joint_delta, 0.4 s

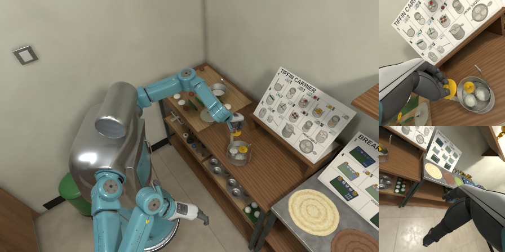R joints 64 74 -15 140 81 -102 53, 401 -313 1052, 0 0 -100, 100 0 0, 96, tips 15 -12 123, 21 106 124, 4 106 125. L joints 110 28 -95 91 62 -98 102, 608 179 967, 0 0 -100, -75 -67 0, 8, tips 15 -35 124, 24 -58 125, 7 -57 125. Torso joints 226. Base. Camera 496 -633 1947, -10 65 -75, 99 5 -9

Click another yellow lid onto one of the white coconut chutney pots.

R500501500500500500500500t500500500i500500500 L454506484516461524530492t501491497i499504499m499505498 B500500500
